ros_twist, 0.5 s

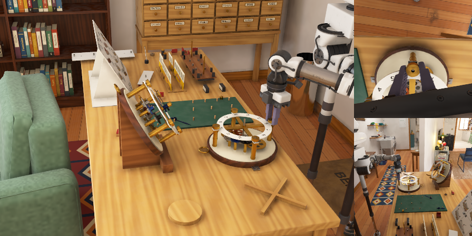R 512 167 109, 0 0 -100, -33 94 0, 24. Base. Camera 1061 1469 848, -14 -87 -48, -99 14 2

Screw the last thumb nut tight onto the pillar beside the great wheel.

twist: {linear: {x: -0.001, y: 0.001, z: 0.000}, angular: {x: 0.00, y: 0.00, z: -1.06}}
gripper: {position: 0.039}
cmd_vel: {linear: {x: 0.000, y: 0.000}, angular: {z: 0.000}}
